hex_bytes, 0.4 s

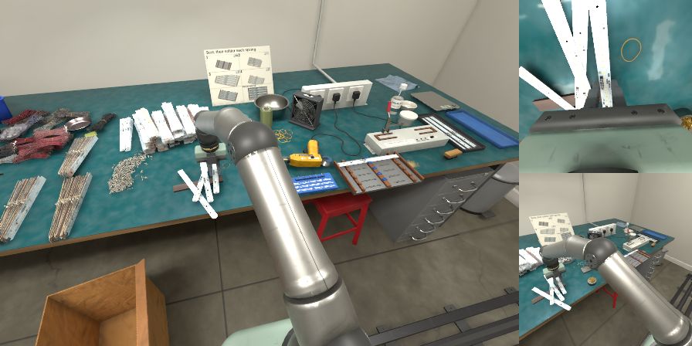R -177 618 640, 1 100 -4, 98 0 19, 20. Base. Camera 641, 0 70 72, 100 0 0

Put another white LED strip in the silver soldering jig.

7F57F665E8047F6800FFF800800800
